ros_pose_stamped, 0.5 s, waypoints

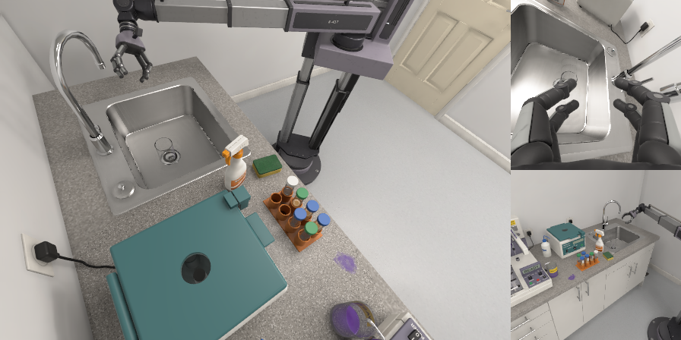R 595 -794 1062, 78 33 -53, 61 -59 53, 55, tips 19 -36 147, 18 36 146, -18 36 146, -18 -36 146. Camera 1258 -265 1622, -56 -2 -83, -20 97 11
pose: {position: {x: 0.5948, y: -0.7943, z: 1.0620}, orientation: {x: 0.752, y: 0.448, z: 0.480, w: 0.064}}
gripper: {position: 0.0554}
thumb: {thumb_x: 0.0189, thumb_y: -0.0355, thumb_z: 0.1471}
index: {index_x: 0.0184, index_y: 0.0359, index_z: 0.1465}
middle: {middle_x: -0.0184, middle_y: 0.0358, middle_z: 0.1462}
ring: {ring_x: -0.0184, ring_y: -0.0358, ring_z: 0.1460}

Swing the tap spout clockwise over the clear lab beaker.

pose: {position: {x: 0.5857, y: -0.8407, z: 1.1179}, orientation: {x: 0.778, y: 0.213, z: 0.589, w: 0.043}}
gripper: {position: 0.0558}
index: {index_x: 0.0184, index_y: 0.0364, index_z: 0.1465}
middle: {middle_x: -0.0184, middle_y: 0.0362, middle_z: 0.1462}
ring: {ring_x: -0.0184, ring_y: -0.0361, ring_z: 0.1461}
